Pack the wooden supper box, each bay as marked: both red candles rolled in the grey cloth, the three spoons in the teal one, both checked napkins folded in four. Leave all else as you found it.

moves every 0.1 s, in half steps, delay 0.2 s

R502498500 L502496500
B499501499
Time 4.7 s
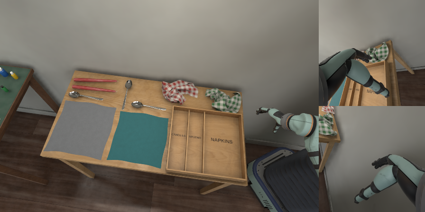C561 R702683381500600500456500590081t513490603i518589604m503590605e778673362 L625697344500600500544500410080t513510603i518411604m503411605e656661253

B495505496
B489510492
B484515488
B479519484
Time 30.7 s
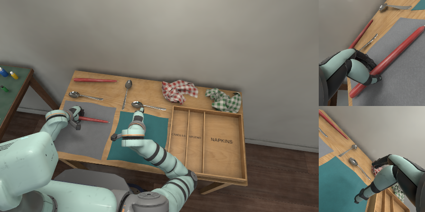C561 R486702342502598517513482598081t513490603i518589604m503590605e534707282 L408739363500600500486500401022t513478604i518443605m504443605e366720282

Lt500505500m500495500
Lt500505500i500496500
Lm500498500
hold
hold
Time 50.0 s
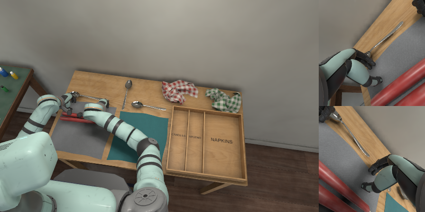C561 R437740374500600501513499599031t513517604i518561605m504561605e497696310 L394740381500600500487500401031t512483604i518439605m503439605e356712295

Rt503528490i500482494m500490497 L501498494t503472490i499518495m500509497
R501498492t502524490i499483494m500490497 L501498492t503475490i499517494m500510497
R501496492t501512496i499491498m500493499 L501496492t501487495i500510497
R501496492t498485507i500508504m500503503 L501496492t498516507i501493504m500499503
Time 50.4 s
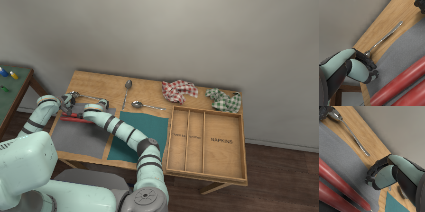C561 R437740374500600500513500599000t514540598i517547601m504552603e497697309 L394740380500600500487500401000t514459598i517453602m504447603e355712294

R501496492t499487506i501506503m500504503 L501496492t499511506i500497502m500497503
R501496492t500499502i501498500m500499501 L501498494t499513505i500495502
R501498494t500497502i501499501m500497501 L501498494t500501501i500501500m500500501
R501498494t501505499i500498500m500499500 L501498494t501491497i500506498m500503499
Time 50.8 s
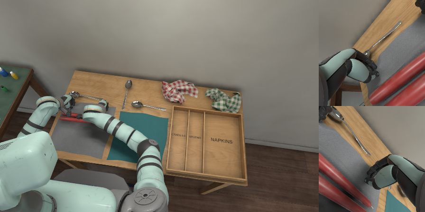C561 R437740372500600500513500599009t513531603i518551604m504553605e498698309 L393740379500600500487500401008t513469604i517449605m504447605e355713293

R501498494t500497501i500502501m500500501 L501498494t500498500i500503500m500504500
R503498494i500501500 L501498494t500501501i500502501m500504500
R503498494t501508497i500494498m500496499 Li500497501m500499500
Rt502519492i499487495m500493497 L502498496t501491497i500505498m500502499
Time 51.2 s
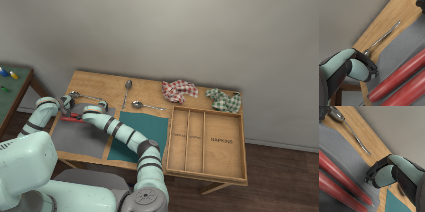C561 R437740372500600500513499599006t513532603i518550605m504551605e498698308 L393740378500600500487500401002t513466603i517452604m504450604e355713293

Rt503525488i499484493m500491496 Lt502479491i499512494m500506497
R500498498 Lt503475487i499516493m500509497
Rt500491504i500503502m500502502 L500496496
Rt500493505i499501502m500500503 L500496496t504483490
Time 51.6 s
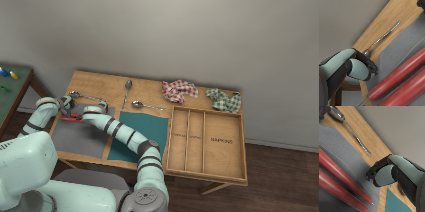C561 R437740371500600500513500599000t513542600i518546603m503545603e498698308 L393740378500600500487500401000t512460601i517454603m504454603e355713292

Rt500495504i499500502m500499502 Lt501508504i503497501m500498502
Rt500501502i499497501m500496501 Lt501505504i503501501m500501502
Rt500504500i500495500m500495500 Lm500502502
Rt501505500i500494499m500495500 Lt501499502i501502501m500504501
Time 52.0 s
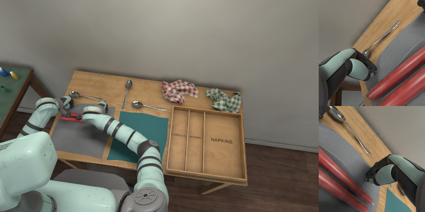C561 R437740371500600501513499599000t512536605i518546606m503544605e498698308 L393740378500600500487500401000t512463603i517453604m503455605e355713292

Ri500493498m500495499 Lt501496500i500504500m500505500
Rt501512496i499491497m501495498 Lt501495500i500504500m500505500
Rt503524490i498484493m501492496 Li500505499
Rt505534483i497478489m501489494 Li500506499
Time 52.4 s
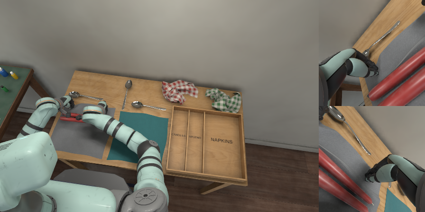C561 R437740371500600500513500599000t512537605i518543606m503540605e498698308 L393740378500600500487500401000t512463605i518455606m503459606e355713292

R502500498
Li500506498
Lt502483494i499509496m501505497
Rt506530484 Lt503473488i498515493m501509495
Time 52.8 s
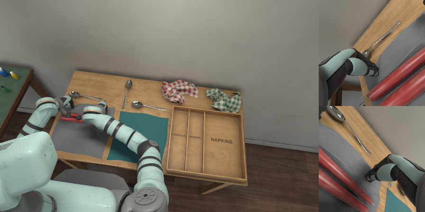C561 R437740371500600500513500599000t511540604i518540605m504538605e498698308 L393740378500600500487500401000t512464606i519457606m503460606e355713292

Lt505466482i497519490m501511494
hold
Lm500510494
hold
hold
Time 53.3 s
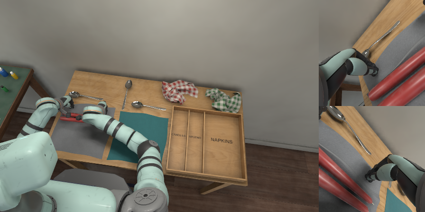C561 R437740371500600500513500599000t511540604i518540605m504538605e498698308 L393740378500600500487500401000t512459604i518459605m504462605e355713292

hold
hold
R502496498 L502496498
hold
hold
R500498498
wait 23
R502492498502500500500 L502490498502500500500
R504484498 L502482498504500500500
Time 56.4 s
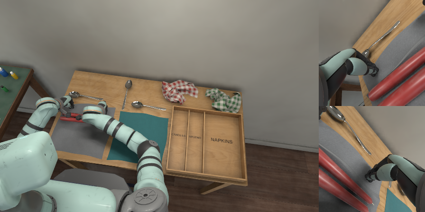C561 R437740371500600500513500599000t511541604i518540605m504539605e498698308 L393740378500600500487500401000t512458604i518459605m504462605e355713292

R504482498504500500500 L504480496504500500500
R502486498 L506482497504500498500t505472485
R502490500t504520490i498488494m500495496 L506488499t504481491i498512494m501505497
Rt502508497i499495498m500499499 L504494498t502493497i499506498m500500499
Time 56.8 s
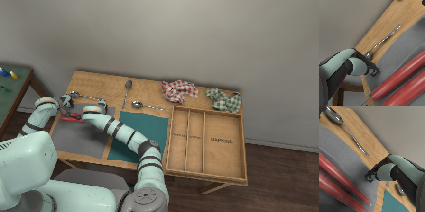C561 R437738371500600502513498599000t511541604i518540605m504539605e498698308 L394737378500600502487502401000t512458604i518459605m504462605e355713292

Rt501492500i501507501m499507500 L506496497t499512501i500494501m499493500
R500496500t500495500i501503501m500502501 L508496497t498506500i498497501m499496501
Rt500491500i502508502m499507501 L508494497t499510499i501493501m499492501
R502494498t500494500i500501500m499504501 L506494497t499504499i501498500m499496501
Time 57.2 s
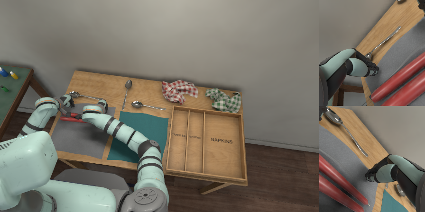C561 R437737372500600502513498599000t512539604i519544606m503542605e498698308 L395736378501600503487503401000t512463604i519456606m503459604e355713292

Rt499490500i499506499m499508500 L506496499t500507500i500492501m499493500
Rt500497500i499500499m501502500 L508496499t500502500i500495500m500498500
R502498500t500493501i499506500m501506500 L508496497t501507501i500491500m500493500
Rt501497500i499503500m501503500 L506496497t501501500i500496499m501499500
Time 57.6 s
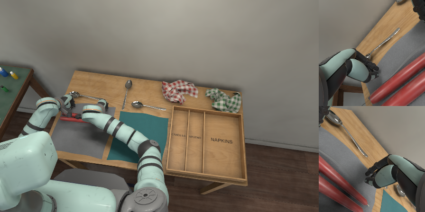C561 R437737372500600502513498599005t511531604i519548606m502548606e498698308 L396736378501600503487503401003t511469604i519455606m503452605e356713292

Rt501492501i499508500m500508500 L506496497t501506501i499492499m501494500
Rt501489500i500512500m500511500 L506496499t501510501i499489499m501490500
Rt501485500i500515499m501515499 L504498498t501512501i499487500m500487500
R502500498m501512500 L504502498t500509500
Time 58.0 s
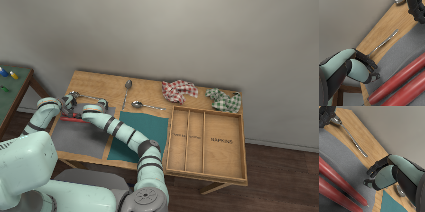C561 R437737372500600502513498599021t512523605i518556606m503556606e498698308 L397736377501600503487503401017t512476605i518445606m504446605e357714292

R502504498 L504506498i500495500
R500506498 L502506496
R500508498 L502508496
R502508498 L502510498t500501500
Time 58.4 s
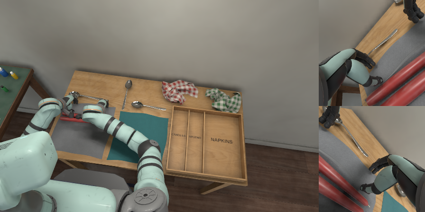C561 R437738372500600502513498599043t513512604i518567605m504568606e498698308 L398738377501600503487503401035t513484605i518436606m503436606e357714292

R502508498 L502510498
R502508498 L502508498
R502504498 L502504498
R502506498 L502506498
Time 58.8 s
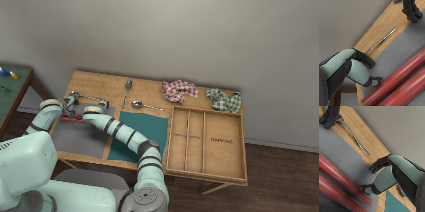C561 R437740372500600503513497599044t513511604i518567605m504568606e498698308 L398740377501600503487503401035t512485604i518436606m503436606e357714291

Lt501501500
Rt500499501
Rm500499500
Lt502502501
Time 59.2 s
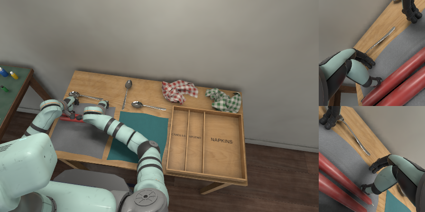C561 R437740372500600502513498599043t513512604i518567605m504568606e498698308 L398740377501600502487503401035t512484604i518436606m503436606e357714292

Rt500498500m499499499
Rt500498500
hold
Rm500501500 Lt503502501
Rt500499500 Lt502500500i500502500m500501500
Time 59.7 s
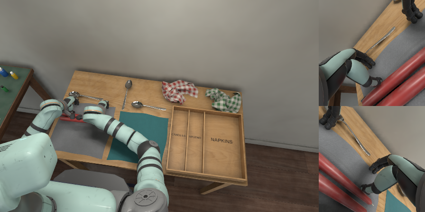C561 R437740372500600502513498599043t513512604i518567605m503567605e498698308 L398740377501600502487502401035t512484604i518436606m503436605e357714292

Rt500504500i500497500m501499500 Lm500502500
Rt501511499i499493500m501496500 Lt502498500i500503500m500503500
Rt502520497i499488499m500493499 Lt502492499i500505499m500502499
Rt503530492i499482496m500490498 Lt502483497i500511498m500505499
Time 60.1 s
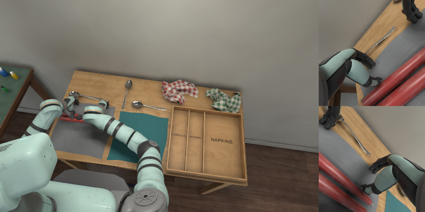C561 R437740372500600502513498599042t512512604i518566605m503567605e498698308 L398740377501600502487502401034t512484604i518438606m503437605e357714292

Rt503526492i500484496m500490498 Lt503474492i499516495m500508497
R502502500500500500500t499490503i501506502m500500502 Lt503473491i499516495m500509498
Rt498480506 Lt502483494m500507498
Rt498482505i500512503m500504503 Lt500495499i500505499m500503500
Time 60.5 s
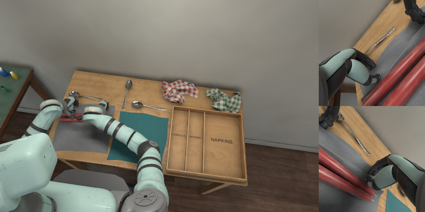C561 R437741372500600502513498599001t515539598i517548602m504556602e498698308 L398741377501600502487502401006t514466600i517451603m503444603e357714292

Rt499490502i500508502m500503502 Lt500498500i500504500m500501501
Ri500503501m500500501 Lt500501501i500503500
R502506498498500500500m500499501 Lt499503501i500502500m500500501
Ri500501500 Lt499504502i500501501m500500501
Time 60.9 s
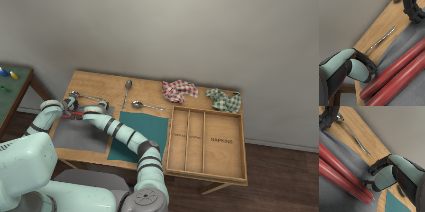C561 R437740372500600502513498599024t513523604i518560606m504560605e498698308 L398741377501600503487503401001t514463600i517451603m503448603e357714291

R502506498t499496501i500501500 Lt499505502i500499501
Lt499505502i501498501m500499501
Ri501500500m500499500
Ri500498500 Lt500504502m500499501
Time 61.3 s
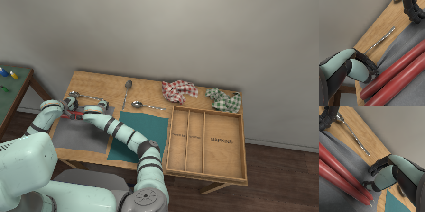C561 R437740372500600502513498599025t513521604i518560606m504559606e498698308 L398740377501600503487503401004t513467602i517452604m503449604e357714291

Rm500499500 Li500498501
Rt500496501m500499500 Li500497501
Li500498501
Ri500499499
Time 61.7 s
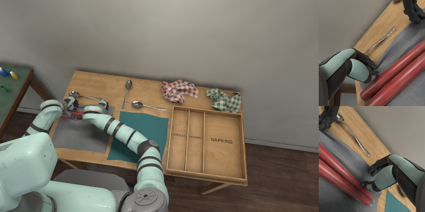C561 R437740372500600502513498599024t513521604i518559606m504558606e498698308 L398740377501600503487503401005t513468603i518451604m503449604e357714291

Rt500499500i500498499m500499500
Rt500504499i500495499m500498499 Lt500505501i500498501
Rt501510498i500493499m500496499
Rt502518495i500489497m500494498 Lt500505501i500497500
Rt503525491i499486495m500492497 Li500498500m500500501
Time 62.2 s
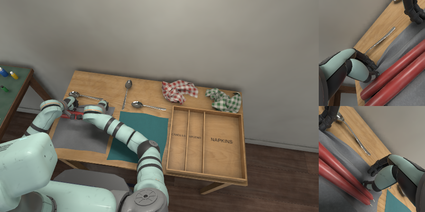C561 R437740372500600501512499599019t513523604i518553604m504556605e498698308 L398740377501600503487503401007t513469603i518451605m503448605e357714291

R504504500500500500500i499488496m500493498 Li500498501
Rt501511496i500493498
Rt501508497 Lt500494498i500504498m500502499
R502502498498500500500t501507498i500494498 Lt501484495i499510496m500505498
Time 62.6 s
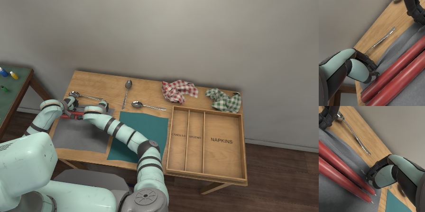C561 R437741372500600501512499599000t513537600i517546603m503549603e498698308 L398740377501600503487503401008t513471604i518449605m503449605e357714292

Rt501503499i499495499m500499501 Lt503476489i499516493m500508496
R500500498t501499501i499498500 Lt503479490m500507497
Rt501498502i500499501 Li500514494
Rt501489504i500506502m500504502 Lt503479490
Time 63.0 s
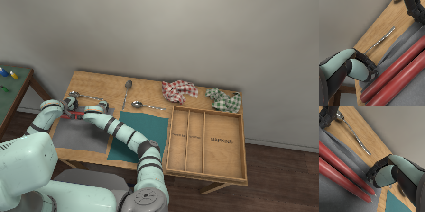C561 R437741372500600500512500599000t512539601i517545603m504547603e498698308 L398741377501600503487503401000t513464602i517453604m503454603e357714291

Ri501507502m500505502 Lm501505498
Rt501490503i501509503m500505503 Lt501481490i497514494
Rt501490502i501508502m500504502 Lt501483492i497513495m500504499
Rt501490502i500507502m500504502 Lt500485493i497512496m500503499
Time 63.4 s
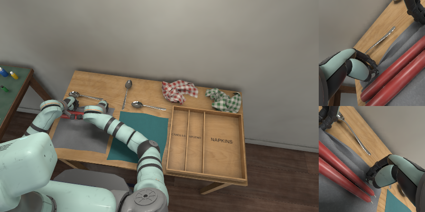C561 R437740372500600501512500599001t512534603i518547604m504549604e498698308 L398740377501600503487503401000t515464602i520453604m504455603e357714291

Rt501491502i500507502m500504502 Lt501487494i499511496
Rt501492502m500504502 Lt501488495i498510497m500502500
Rm500504502 Lt501490496i499508497m500501500
Lt500491497i499507498
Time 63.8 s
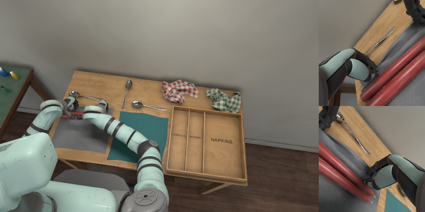C561 R437740372500600501512499599010t512528604i518551605m504550605e498698308 L398740377501600503487503401000t514464603i518453604m504455603e357714291

Rt501496501m499504501 Lt500492497i500506498
Lt500494498i500505498m500500501
Rt501497501 Lt500495499i500504499m500499501
Rt501498501 Lt500496499
Rm500502501 Li500503499
Rt501498501i501503501m500501501 Lt500497499i500503499
Rt501498501 Lt500499499i500502499
Rt500501500i500499500m500498500 Lt499500500i500501500m500499500
Rt500502500i500498500
Rt500503499i500497499m500497499 Lt500497499i500503499m500500501
